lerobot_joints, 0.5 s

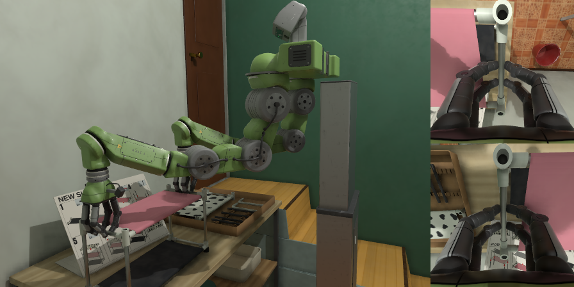R joints -45 13 59 42 117 152 72, 438 161 1016, 0 0 -100, 0 100 0, 5, tips 18 -8 146, 18 13 146, -18 13 146, -18 -8 145. L joints 47 20 55 37 59 -146 -79, 441 585 1015, 0 -1 -100, 1 100 -1, 5, tips 19 9 145, 18 -12 145, -18 -12 146, -18 9 145. Torso joints 768. Base. Camera -256 1183 1373, 47 -87 -14, -88 -47 -3
{"right_j1.pos": -45.0, "right_j2.pos": 13.2, "right_j3.pos": 59.2, "right_j4.pos": 42.1, "right_j5.pos": 116.6, "right_j6.pos": 151.9, "right_j7.pos": 71.7, "right_grip.pos": 4, "right_thumb_x.pos": 18.5, "right_thumb_y.pos": -7.9, "right_thumb_z.pos": 145.5, "right_index_x.pos": 18.4, "right_index_y.pos": 12.6, "right_index_z.pos": 145.6, "right_middle_x.pos": -18.4, "right_middle_y.pos": 12.5, "right_middle_z.pos": 145.9, "right_ring_x.pos": -18.4, "right_ring_y.pos": -8.2, "right_ring_z.pos": 145.4, "left_j1.pos": 47.1, "left_j2.pos": 20.5, "left_j3.pos": 54.6, "left_j4.pos": 36.8, "left_j5.pos": 59.1, "left_j6.pos": -146.5, "left_j7.pos": -78.7, "left_grip.pos": 4, "left_thumb_x.pos": 18.5, "left_thumb_y.pos": 8.6, "left_thumb_z.pos": 145.5, "left_index_x.pos": 18.4, "left_index_y.pos": -12.1, "left_index_z.pos": 145.4, "left_middle_x.pos": -18.4, "left_middle_y.pos": -11.9, "left_middle_z.pos": 145.6, "left_ring_x.pos": -18.4, "left_ring_y.pos": 8.8, "left_ring_z.pos": 145.4, "t1.pos": 768.5, "forward.pos": 0.0, "left.pos": 0.0, "turn_left.pos": 0.0}

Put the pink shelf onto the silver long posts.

{"right_j1.pos": -45.0, "right_j2.pos": 12.6, "right_j3.pos": 59.5, "right_j4.pos": 41.4, "right_j5.pos": 118.4, "right_j6.pos": 149.6, "right_j7.pos": 73.8, "right_grip.pos": 0, "right_thumb_x.pos": 18.4, "right_thumb_y.pos": 25.3, "right_thumb_z.pos": 122.3, "right_index_x.pos": 18.4, "right_index_y.pos": -35.3, "right_index_z.pos": 106.7, "right_middle_x.pos": -18.4, "right_middle_y.pos": -34.4, "right_middle_z.pos": 108.9, "right_ring_x.pos": -18.4, "right_ring_y.pos": 31.9, "right_ring_z.pos": 116.8, "left_j1.pos": 47.0, "left_j2.pos": 20.4, "left_j3.pos": 53.3, "left_j4.pos": 37.9, "left_j5.pos": 57.9, "left_j6.pos": -145.2, "left_j7.pos": -79.7, "left_grip.pos": 0, "left_thumb_x.pos": 18.5, "left_thumb_y.pos": -21.8, "left_thumb_z.pos": 125.7, "left_index_x.pos": 17.9, "left_index_y.pos": 33.6, "left_index_z.pos": 108.9, "left_middle_x.pos": -18.9, "left_middle_y.pos": 33.9, "left_middle_z.pos": 108.1, "left_ring_x.pos": -18.9, "left_ring_y.pos": -33.5, "left_ring_z.pos": 112.6, "t1.pos": 768.2, "forward.pos": 0.1, "left.pos": 0.1, "turn_left.pos": 0.0}
